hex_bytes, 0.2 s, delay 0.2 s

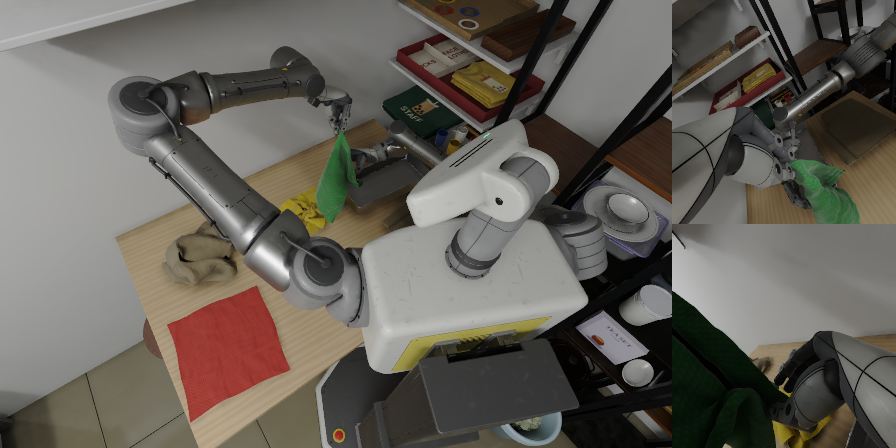R 33 911 810, -51 39 -77, -83 0 56, 22, tips 15 32 134, 25 70 135, 7 69 135, -11 70 131. L 15 665 769, 6 100 -8, -83 0 -56, 0, tips 18 -47 135, 28 -56 136, 6 -55 136, -11 -52 131. Base. Camera 1087, 1 83 56, 100 -2 0

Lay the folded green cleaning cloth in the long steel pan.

81380081B90876877ECB0800800800800800800800800800800800800800800800800800800FFF800800800800800800800800800800800800800800800
